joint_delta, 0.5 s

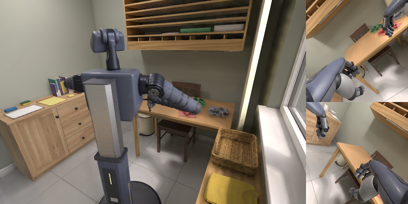R joints 34 48 -69 135 2 -74 66, 434 -106 221, 25 7 -97, 93 24 26, 34, tips 15 22 124, 21 71 125, 4 71 126, -13 71 122, -27 74 109. L joints 75 53 -111 135 4 -62 89, 438 117 222, 24 -9 -97, -90 35 -26, 34, tips 15 -22 124, 21 -72 125, 4 -71 126, -13 -72 122, -27 -74 109. Torso joints 762. Base. Camera -747 -379 788, 90 19 -39, 19 -98 -3

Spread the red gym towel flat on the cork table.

R499504501503500502501499t500499500m500501499r500500500l500500500 L501500500499501504497499t500500500r500500500l500500500 B655482361
